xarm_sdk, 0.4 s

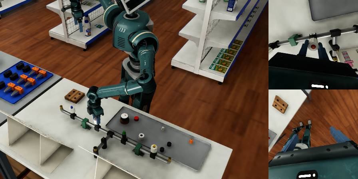R 300 -296 1225, -1 0 -100, 0 -100 0, 110. L 424 354 955, 0 0 -100, -15 99 0, 33. Base. Camera 721 1441 2127, -34 -68 -65, -90 44 1
right.set_servo_cartesian([300.4, -296.4, 1225.3, 179.9, 0.3, 0.0])
right.set_gripper_position(850)
left.set_servo_cartesian([424.3, 354.2, 955.1, 180.0, 0.0, -171.6])
left.set_gripper_position(252)
base.move(0.0, 0.0, 0.0)

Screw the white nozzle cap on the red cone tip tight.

right.set_servo_cartesian([299.9, -296.5, 1225.7, 179.9, 0.3, 0.0])
left.set_servo_cartesian([423.0, 353.9, 955.0, 180.5, -0.1, -223.2])
left.set_gripper_position(160)
base.move(-0.1, 0.1, 0.0)
